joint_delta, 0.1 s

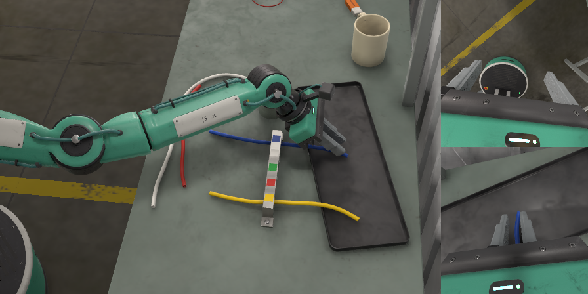R joints 74 42 -49 32 34 -57 -144, 829 -721 32, 49 -49 -73, -71 -71 0, 20. L joints 99 11 -79 75 -85 104 -114, 633 -16 188, 0 0 -100, 0 -100 0, 110. Torso joints 532. Camera 121 -1349 1107, 36 54 -76, 80 -60 -4

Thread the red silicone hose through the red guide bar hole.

R486536496606495382595500
